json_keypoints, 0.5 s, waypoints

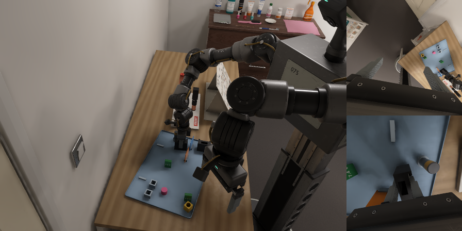R 357 -414 824, 0 0 -100, -55 -84 0, 29. L 608 177 1339, 0 0 -100, 0 -100 0, 110. Base. Camera 929 482 1952, -37 -65 -66, -89 46 5
{"right": {"points": [357.2, -414.6, 943.6, 370.2, -393.9, 823.6, 343.4, -434.6, 823.6]}, "left": {"points": [608.4, 176.7, 1458.5, 608.3, 111.7, 1338.5, 608.4, 241.7, 1338.6]}, "base": [0.0, 0.0, 0.000]}

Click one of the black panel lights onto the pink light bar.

{"right": {"points": [355.2, -414.0, 972.4, 366.1, -399.2, 852.3, 345.5, -429.9, 852.4]}, "left": {"points": [608.2, 176.7, 1458.6, 608.1, 111.7, 1338.6, 608.3, 241.7, 1338.6]}, "base": [0.0, -0.1, 0.000]}
